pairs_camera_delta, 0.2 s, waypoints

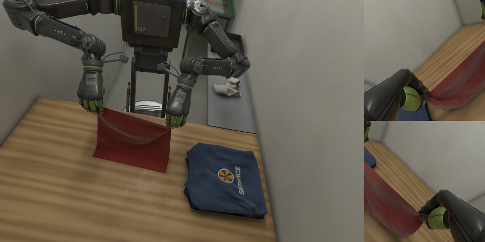R -302 -39 700, -15 73 66, 13 68 -72, 0, tips 16 46 123, 22 53 127, 5 48 125, -13 47 122, -28 49 109. L -45 8 722, -21 73 66, 22 -62 75, 0, tips 13 -44 123, 21 -49 125, 2 -50 126, -13 -47 122, -28 -49 109. Base. Camera 827, 17 -59 -79

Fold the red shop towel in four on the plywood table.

R: position x=+0 y=-5 z=+19 rotation rx=+1.7 ry=+0.0 rz=-0.3 thumb thumb_x=+4 thumb_y=+31 thumb_z=-18 index index_x=-4 index_y=-25 index_z=-12 middle middle_x=+0 middle_y=-9 middle_z=-5 ring ring_x=+0 ring_y=+0 ring_z=+0 little little_x=+0 little_y=+0 little_z=+0 | L: position x=+0 y=-5 z=+19 rotation rx=+1.4 ry=+0.6 rz=-0.2 thumb thumb_x=+7 thumb_y=-31 thumb_z=-17 index index_x=-2 index_y=+20 index_z=-10 middle middle_x=+2 middle_y=+10 middle_z=-6 ring ring_x=+0 ring_y=-1 ring_z=+0 little little_x=+0 little_y=+0 little_z=+0 | base forward=+0 left=+0 turn_left=+0.0
